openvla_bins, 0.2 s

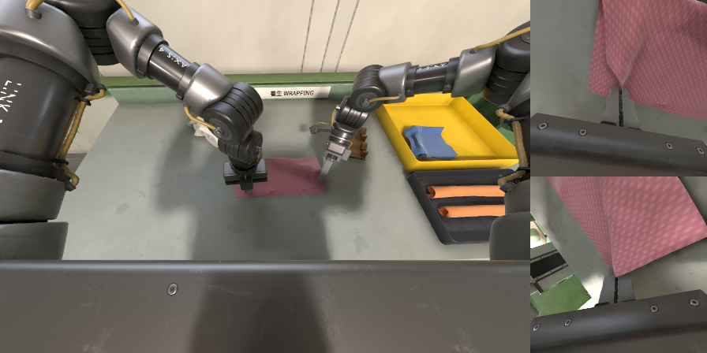R 182 4 571, -30 89 35, 36 -23 90, 2. L -52 38 552, 0 53 85, 99 -9 6, 2. Base. Head 0 58. Camera 514, 0 -53 -85

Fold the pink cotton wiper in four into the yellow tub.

129 131 128 128 128 128 1 128 131 129 128 128 128 0 128 128 128 128 128
